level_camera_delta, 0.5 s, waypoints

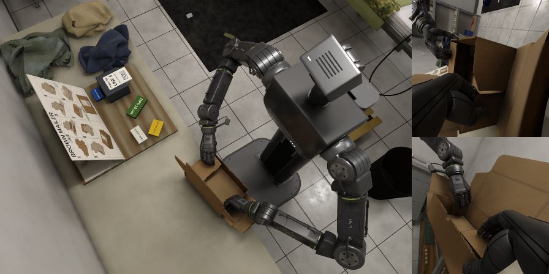R 78 1294 389, 19 89 -41, -19 -38 -91, 50, tips 13 8 105, 17 70 105, 3 71 105, -10 73 102, -23 72 92. L 146 1326 177, -47 83 -29, 47 -4 -88, 0, tips 11 -37 103, 17 -47 106, 4 -45 104, -10 -43 102, -23 -42 91. Base. Camera 2189, 3 94 35, 100 -3 0

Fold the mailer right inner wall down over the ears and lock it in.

R500510499542518548451t503537491i500481497m500489498r499492501l500495500 L503509499500500498501t507468478i499522489m501509495r500503498l500500500 B500500500
